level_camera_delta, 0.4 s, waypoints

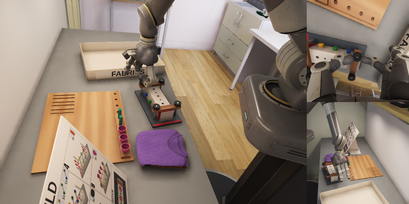R 21 503 763, 0 100 0, -52 0 85, 19, tips 0 -24 158, 30 97 176, 0 18 161, -30 96 176. Camera 588, 9 62 78, 99 -14 0

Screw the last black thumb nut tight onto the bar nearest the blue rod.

R503502500500599499486t500509496i500499501m500485493r500498501
